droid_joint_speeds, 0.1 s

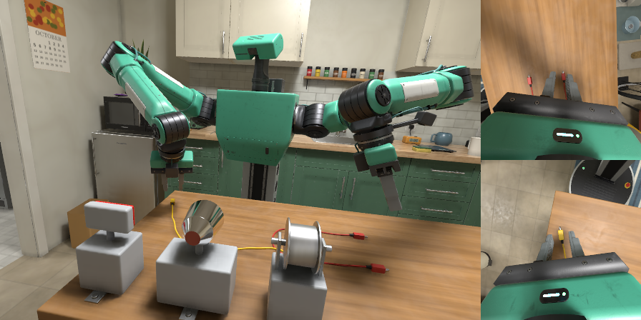R joints 117 21 -128 100 -54 82 29, 499 -136 63, -36 -22 -91, -52 85 0, 32. L joints 126 55 -124 106 -92 96 -53, 568 420 151, 5 41 -91, 99 -12 0, 22. Torso joints 564. Base. Camera 1087 255 332, -92 -29 -25, -31 95 6

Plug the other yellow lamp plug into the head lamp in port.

[-0.10, -0.02, -0.03, -0.05, -0.07, -0.06, -0.01, 0.71, 0.00, -0.01, 0.00, -0.01, 0.00, 0.00, 0.00, 0.80, 0.000, 0.000, 0.000, 0.00]
